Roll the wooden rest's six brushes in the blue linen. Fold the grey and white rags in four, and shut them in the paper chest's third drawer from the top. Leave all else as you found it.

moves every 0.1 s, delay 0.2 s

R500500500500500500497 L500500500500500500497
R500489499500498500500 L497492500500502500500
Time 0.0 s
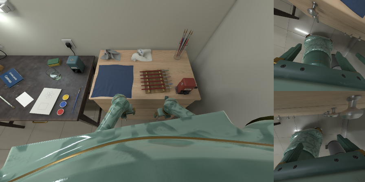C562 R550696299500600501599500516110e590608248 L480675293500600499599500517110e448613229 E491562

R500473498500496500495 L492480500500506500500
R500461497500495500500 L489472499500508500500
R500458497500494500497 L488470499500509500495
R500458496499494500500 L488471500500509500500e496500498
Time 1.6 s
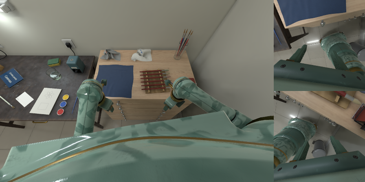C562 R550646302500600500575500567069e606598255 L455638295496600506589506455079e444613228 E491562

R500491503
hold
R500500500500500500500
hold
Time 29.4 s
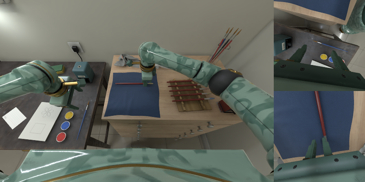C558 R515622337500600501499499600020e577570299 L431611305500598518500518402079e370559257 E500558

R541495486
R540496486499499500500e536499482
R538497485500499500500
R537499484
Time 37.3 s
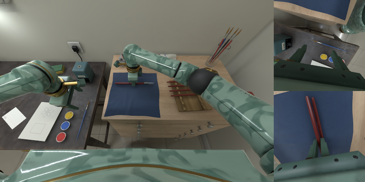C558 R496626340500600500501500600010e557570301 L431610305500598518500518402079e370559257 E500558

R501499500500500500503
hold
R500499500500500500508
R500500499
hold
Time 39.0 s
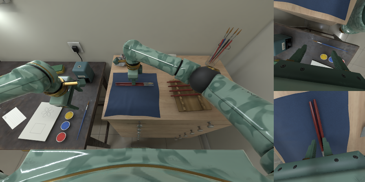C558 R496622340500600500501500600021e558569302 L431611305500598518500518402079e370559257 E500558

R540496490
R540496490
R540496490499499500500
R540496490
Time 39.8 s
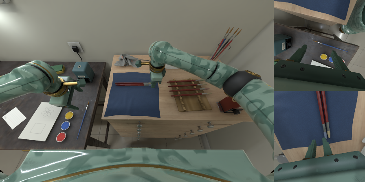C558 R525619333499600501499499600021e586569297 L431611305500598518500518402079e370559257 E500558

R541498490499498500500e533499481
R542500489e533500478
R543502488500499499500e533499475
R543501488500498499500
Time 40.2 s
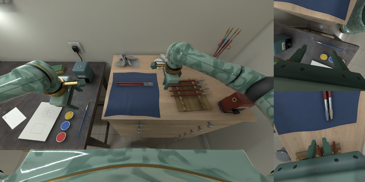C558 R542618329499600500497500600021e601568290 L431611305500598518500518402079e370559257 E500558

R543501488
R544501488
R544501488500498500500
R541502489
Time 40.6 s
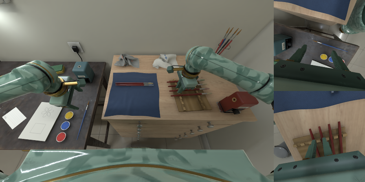C558 R560619324500600500495500600021e614566279 L431611305500598518500518402079e370559257 E500558

R528504492
R514505497
R506507500
R505507500
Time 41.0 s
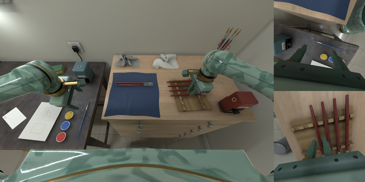C558 R574620321500600500493500600021e624563268 L431611305500598518500518402079e370559257 E500558

hold
hold
R500499500
hold
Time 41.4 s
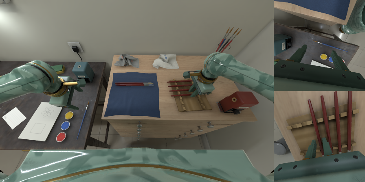C558 R576622320500600500493500600021e625564267 L431611305500598518500518402079e370559257 E500558

R500500500
R500504500
R500509500
R500511499
R500510499
R500506499
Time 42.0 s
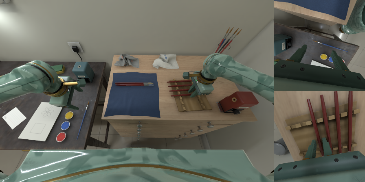C558 R576624321500600500493500600021e625564267 L431611305500598518500518402079e370559257 E500558

hold
hold
R500499500500500500497
hold
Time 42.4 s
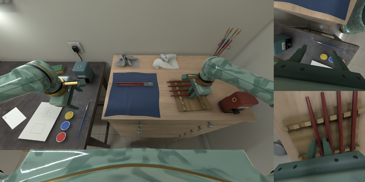C558 R576627320500600500493500600021e624566266 L431611305500598518500518402079e370559257 E500558

R500500500500500500497
hold
R500500499500500500497
hold
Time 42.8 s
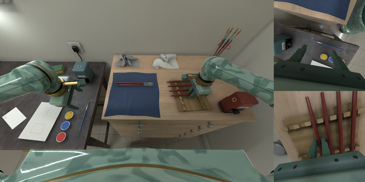C558 R576627321500600500493500600015e624566266 L431611305500598518500518402079e370559257 E500558

R500499500500500500497
hold
hold
hold
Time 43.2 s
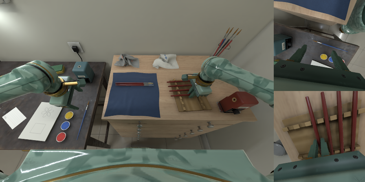C558 R576627320500600500493500600011e624566266 L431611305500598518500518402079e370559257 E500558

R499493500500500500497
R499487500
R498484499
R495486500
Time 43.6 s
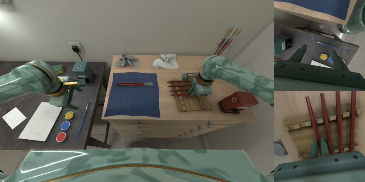C558 R576625321500600500493500600010e624565267 L431611305500598518500518402079e370559257 E500558

R481490504
R464494507500501500500
R455496509
R454496510500502500500
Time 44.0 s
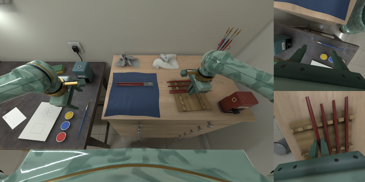C558 R571621322500600500493500600010e623564269 L431611305500598518500518402079e370559257 E500558

R455497509
R455497509500502500500
R454496509
R454496510500501500500e464505524
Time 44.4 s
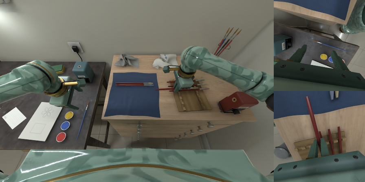C558 R552619326500600500495500600010e612567282 L431611305500598518500518402079e370559257 E500558

R454499509500501500500
R454501509
R454501509501501501500
R454501509501502501500
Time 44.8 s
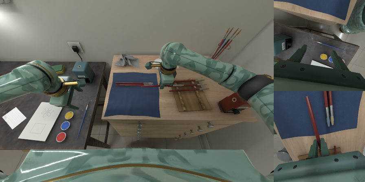C558 R532619330500600499497501600010e596568292 L431611305500598518500518402079e370559257 E500558

R454501509
R454502509500501500500
R453501510
R456502509501501501500
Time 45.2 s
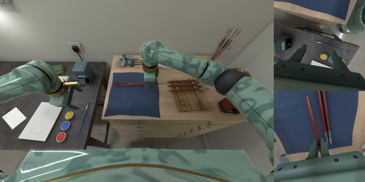C558 R513619334500600499499501600010e579569299 L431611305500598518500518402079e370559257 E500558

R470506505501501501500
R486510502
R495512500e492510496
R496511500
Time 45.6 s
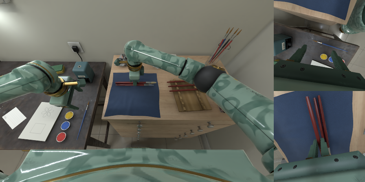C558 R498621337500600499501501600010e562568302 L431611305500598518500518402079e370559257 E500558

R497506500
R498502499
R500500499
hold
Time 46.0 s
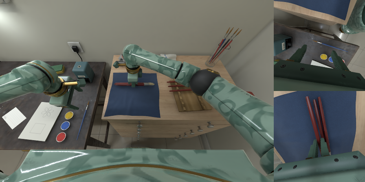C558 R496625337500600500501500600010e559571301 L431611305500598518500518402079e370559257 E500558

R501500500
R500502500
R500505500
hold
hold
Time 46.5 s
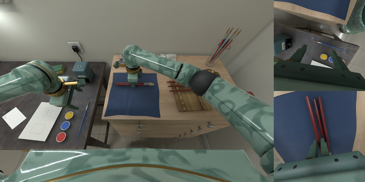C558 R496625337500600500501500600010e559571300 L431611305500598518500518402079e370559257 E500558

hold
R500499499500500500503
hold
R500500500500500500511
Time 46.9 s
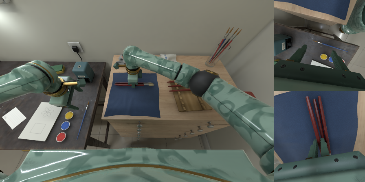C558 R496626337500600500501500600010e559572300 L431611305500598518500518402079e370559257 E500558

hold
hold
hold
R501497499
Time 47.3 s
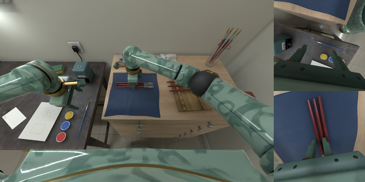C558 R496627337500600500501500600021e558572300 L431611305500598518500518402079e370559257 E500558

R501493499
R500489500
R500488500
R500491500
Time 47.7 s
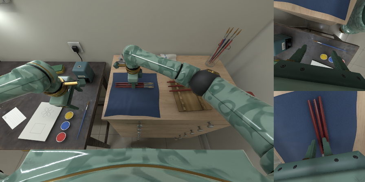C558 R496625337500600500501500600021e559571300 L431611305500598518500518402079e370559257 E500558

hold
hold
hold
hold
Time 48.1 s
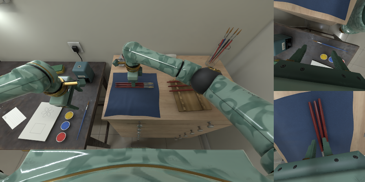C558 R496622337500600500501500600021e559569301 L431611305500598518500518402079e370559257 E500558

R516498498
R532496496500499500500
R542496495
R541496495500499500500
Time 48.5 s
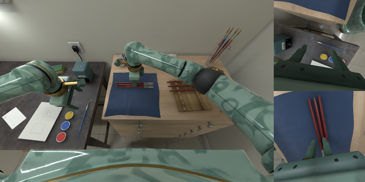C558 R500621337500600500501500600021e562570301 L431611305500598518500518402079e370559257 E500558

R540496496
R540496496
R540497495499499500500
R540497495
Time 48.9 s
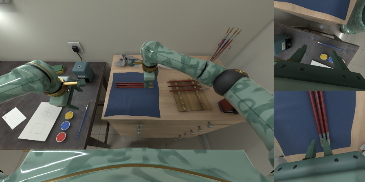C558 R517620335499600501499499600021e578569299 L431611305500598518500518402079e370559257 E500558

R539496496500499499500e531499486
R539496496500499499500e530499485
R541498495
R542501495499498500500
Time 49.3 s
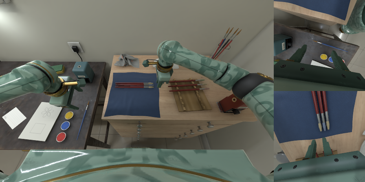C558 R533619333500600500498500600021e593569294 L431611305500598518500518402079e370559257 E500558

R543501495
R542501495500498500500
R543501494
R543501495500499500500
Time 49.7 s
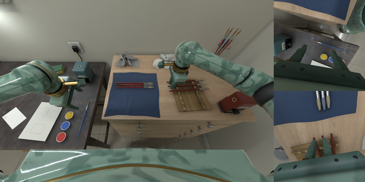C558 R551619331500600500496500600021e606568286 L431611305500598518500518402079e370559257 E500558

R542502495500499500500
R540502495500498499500
R527503496
R514505498
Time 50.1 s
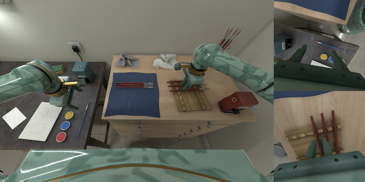C558 R569620329499600500494500600021e617566277 L431611305500598518500518402079e370559257 E500558

R506507500
R505506500
R504504500
hold
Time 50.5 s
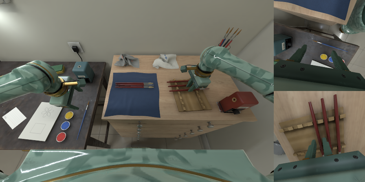C558 R575622328500600500493500600021e621565272 L431611305500598518500518402079e370559257 E500558

hold
hold
R499504499
R500508499
R500511500
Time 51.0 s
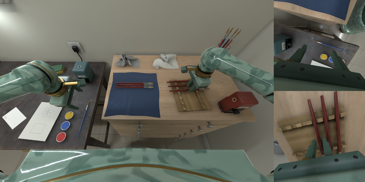C558 R576623329500600500493500600021e621565272 L431611305500598518500518402079e370559257 E500558

R500510500
hold
hold
R500500500
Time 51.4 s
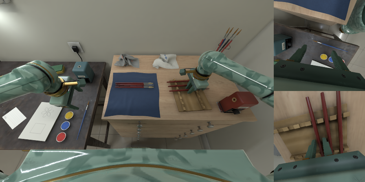C558 R576627328500600500493500600021e620567271 L431611305500598518500518402079e370559257 E500558

R500500500500500500497
hold
R500499499500500500497
R500499499500500500497
R500499500500500500497
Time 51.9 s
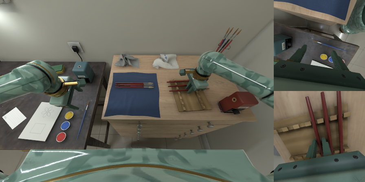C558 R576627329500600500493500600018e620567271 L431611305500598518500518402079e370559257 E500558

R500500500500500500497
R500500500500500500497
R500500499500500500497
hold
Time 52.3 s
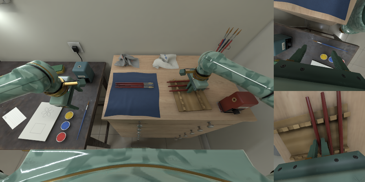C558 R576627329500600500493500600012e620567271 L431611305500598518500518402079e370559257 E500558

hold
R500499500500500500497
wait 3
R499494500
R499488500
R499484500
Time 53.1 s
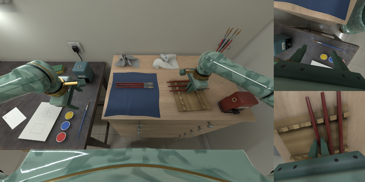C558 R576627328500600500493500600010e620567271 L431611305500598518500518402079e370559257 E500558

R495485500
R481489503500501500500
R464494505
R456496507500501500500e475509524
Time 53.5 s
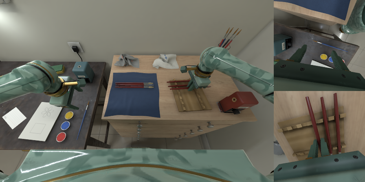C558 R575622329500600500493500600010e620565273 L431611305500598518500518402079e370559257 E500558

R455496508500502500500
R456497507
R456497507500501500500
R455497507500502500500
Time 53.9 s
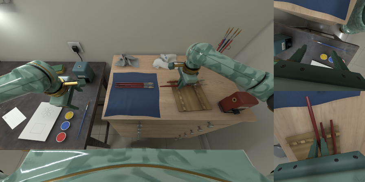C558 R558619331500600500495500600010e611567282 L431611305500598518500518402079e370559257 E500558

R454496508
R455498507
R455500507501501501500
R454501507501502501500
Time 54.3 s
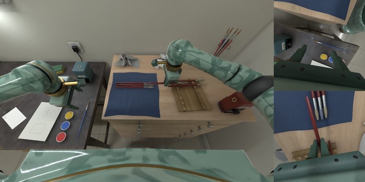C558 R539618335500600499497501600010e598568292 L431611305500598518500518402079e370559257 E500558

R454502507
R454502507500501500500e456503511
R454501508
R453501507501501500500
